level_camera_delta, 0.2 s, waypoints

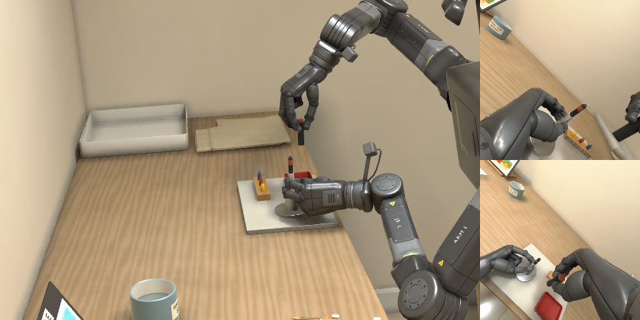R 106 545 1738, 0 100 -1, -96 -1 -27, 6, tips 15 36 124, 24 56 126, 6 57 125, -10 42 56, -22 42 51. L 78 658 1667, -56 9 83, 83 0 56, 6, tips 15 -35 124, 23 -56 126, 5 -57 126, -10 -43 56, -22 -42 51. Base. Camera 741, -2 34 94, 100 6 0

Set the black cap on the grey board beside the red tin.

R505548511501541499494t501512496i499494497m500495498r500500501l500500500 L499501500500500499494t502479493i498513495m500508496r500500500l501502501 B499499500
